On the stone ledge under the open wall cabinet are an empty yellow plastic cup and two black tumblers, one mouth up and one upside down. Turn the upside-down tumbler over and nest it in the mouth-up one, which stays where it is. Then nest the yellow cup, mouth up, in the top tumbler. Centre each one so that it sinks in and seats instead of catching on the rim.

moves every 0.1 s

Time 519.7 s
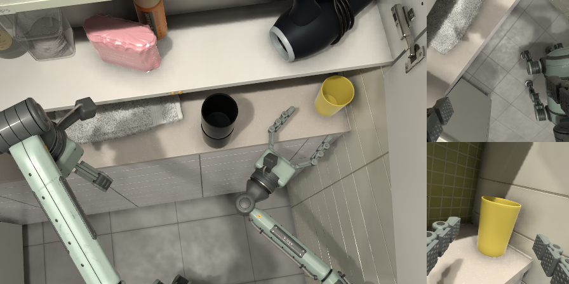C575 R560741325564495577577500436097e581738217 L441684288500600500587500450116e477654217

R502501501e501501499
R500500500e501501499
hold
hold
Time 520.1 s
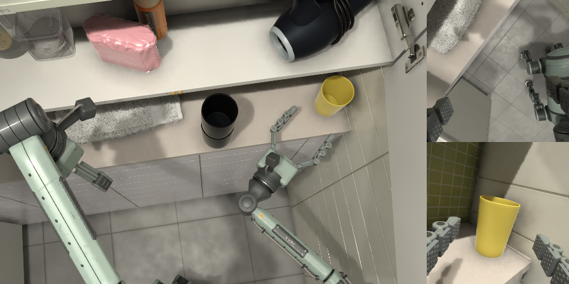C575 R561742325564495577577500436097e581738217 L441684288500600500587500450116e477654217

R497499505500502500500
R495499509500505500500
R497500514500512500500
R504500518500517500500
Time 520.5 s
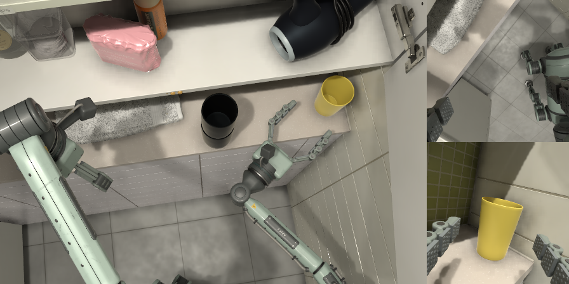C575 R560741329571495570570500429097e572738222 L441684288500600500587500450116e477654217

R515499520500514500500
R525498521500508500500
R527498520
R523499517
